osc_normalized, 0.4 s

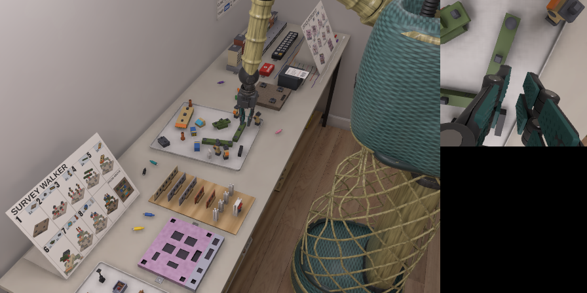R 609 -109 102, 0 0 -100, -100 -3 0, 19. Base. Camera 292 1290 1188, 23 -72 -66, -95 -30 1

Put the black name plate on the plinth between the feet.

[-0.007, 0.093, -0.011, 0.000, 0.000, 0.014, 0.66, 0.000, 0.000, 0.000]
